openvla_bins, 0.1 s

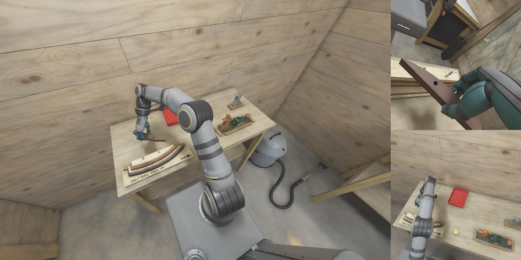R -246 31 654, 0 63 78, -32 73 -60, 21, tips 13 21 105, 18 55 105, 3 55 105. Base. Camera 1554, 0 -63 -77

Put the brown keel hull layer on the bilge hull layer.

131 134 123 128 116 112 20 128 128 128 128 128 128 128 128 128 128 128 128
